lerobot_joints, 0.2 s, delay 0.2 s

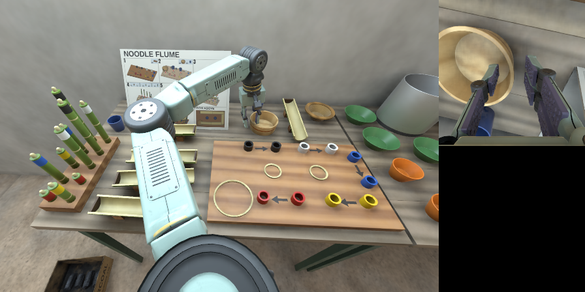R joints -22 94 83 82 83 92 119, 776 -220 47, 0 -12 -99, 0 99 -12, 36. Torso joints 591. Base. Head -8 48. Camera 234 -11 519, 66 -9 -74, -14 -99 0
{"j1.pos": -22.3, "j2.pos": 94.4, "j3.pos": 82.9, "j4.pos": 82.4, "j5.pos": 83.0, "j6.pos": 91.6, "j7.pos": 119.3, "grip.pos": 30, "t1.pos": 590.8, "forward.pos": 0.0, "left.pos": 0.0, "turn_left.pos": 0.0, "pan.pos": -8.0, "tilt.pos": 48.1}

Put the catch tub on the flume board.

{"j1.pos": -22.4, "j2.pos": 94.3, "j3.pos": 83.1, "j4.pos": 82.5, "j5.pos": 83.2, "j6.pos": 91.4, "j7.pos": 119.2, "grip.pos": 0, "t1.pos": 590.8, "forward.pos": -0.2, "left.pos": 0.0, "turn_left.pos": 0.0, "pan.pos": -8.0, "tilt.pos": 48.0}
